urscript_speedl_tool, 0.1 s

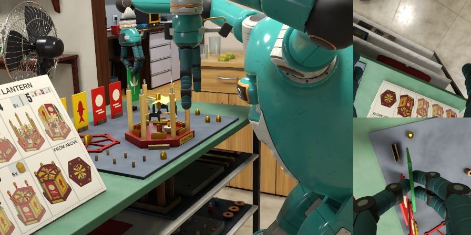R -168 273 1730, 5 100 -4, 79 -6 -61, 0, tips 0 -9 145, 12 7 147, -12 8 146. L 17 191 903, 0 100 -1, -9 -1 -100, 126, tips 0 75 145, 12 -74 147, -12 -74 147. Base. Camera 445, -1 26 97, 100 4 0

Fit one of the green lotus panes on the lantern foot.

speedl(in_tool([-0.077, 0.191, -0.042, -0.01, -0.08, 0.73]), a=5) # right
rq_move(255) # right
set_thumb([0.000, 0.000, 0.000]) # right
set_index([0.000, 0.000, 0.000]) # right
set_middle([0.000, 0.000, 0.000]) # right
speedl(in_tool([0.000, 0.000, 0.000, 0.00, 0.00, 0.00]), a=5) # left
rq_move(0) # left
set_thumb([0.000, 0.000, 0.000]) # left
set_index([0.000, 0.000, 0.000]) # left
set_middle([0.000, 0.000, 0.000]) # left
set_base([0.000, 0.000, 0.00])
